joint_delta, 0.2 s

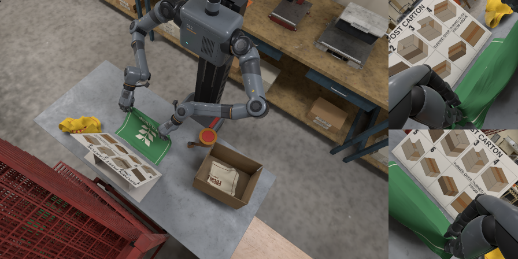R joints 12 47 -37 118 18 -60 42, 543 -174 121, 8 1 -100, 97 23 8, 0, tips 16 36 124, 24 49 124, 6 49 125, -13 48 121. L joints 55 60 -86 116 19 -48 74, 544 81 119, 7 0 -100, -92 39 -6, 0, tips 17 -39 124, 24 -54 125, 6 -52 126, -13 -48 121. Torso joints 737. Base. Camera 907 447 1299, -37 -19 -91, -58 81 7

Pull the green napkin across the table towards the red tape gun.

R469504497517485504507500t504529488i499484492m500491495r500500500 L476504496518477492511501t504472488i499517492m500510495r500500500 B500500500
